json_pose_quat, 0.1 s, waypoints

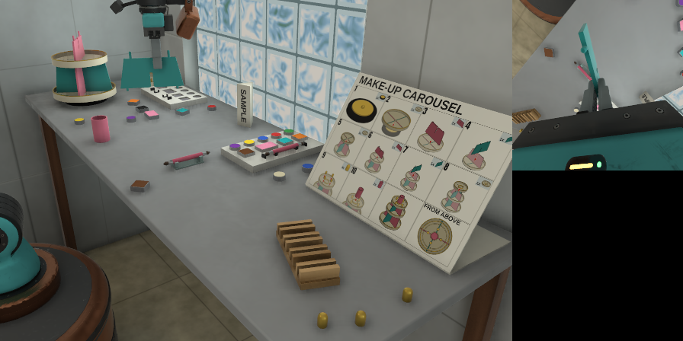R 423 -259 247, 0 -1 -100, 74 67 -1, 5. Base. Camera -443 -1094 516, 76 48 -43, 54 -84 0
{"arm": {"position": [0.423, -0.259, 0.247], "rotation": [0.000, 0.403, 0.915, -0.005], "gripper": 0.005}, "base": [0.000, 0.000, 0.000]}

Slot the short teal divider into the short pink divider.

{"arm": {"position": [0.457, -0.183, 0.265], "rotation": [0.000, 0.388, 0.922, 0.004], "gripper": 0.000}}
